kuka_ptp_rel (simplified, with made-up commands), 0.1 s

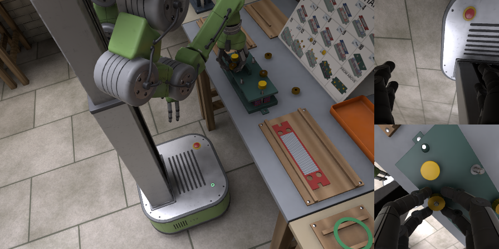R joints -38 -52 88 71 129 136 -155, 317 -16 884, 1 -1 -100, 78 -62 1, 13, tips 18 -15 147, 18 14 146, -18 15 147, -18 -15 146. L joints -17 -39 12 73 17 -73 129, 66 215 525, -24 12 -96, -2 -99 -12, 126, tips 18 74 147, 18 -74 147, -18 -74 147, -18 74 147. Torso joints 715. Base. Camera 21 -769 1601, 7 62 -78, 94 -30 -15

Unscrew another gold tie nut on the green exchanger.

R: PTP_REL {A1 0.35, A2 1.07, A3 -1.58, A4 1.83, A5 -1.22, A6 2.32, A7 10.23}
R: GRIP(13.4)
